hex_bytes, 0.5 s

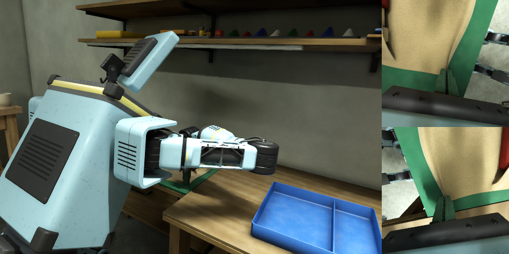R 7 500 932, -1 100 6, 54 -4 84, 2. L -194 499 1072, 6 100 1, -58 5 -81, 2. Base. Camera 513, 1 27 96, 100 -5 0

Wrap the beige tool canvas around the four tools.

8008247F3800800800FAB8037E07FF800800800F8D800800800
